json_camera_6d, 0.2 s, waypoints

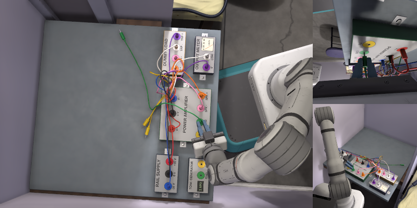R 162 74 1354, -18 -65 74, -97 24 -3, 11. Base. Camera 1427, -1 -10 -100
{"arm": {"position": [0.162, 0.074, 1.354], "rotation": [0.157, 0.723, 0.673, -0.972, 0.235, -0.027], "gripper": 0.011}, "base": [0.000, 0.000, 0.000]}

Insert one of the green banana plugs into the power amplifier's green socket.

{"arm": {"position": [0.162, 0.074, 1.354], "rotation": [0.157, 0.719, 0.678, -0.971, 0.236, -0.025], "gripper": 0.000}, "base": [0.000, 0.000, 0.000]}
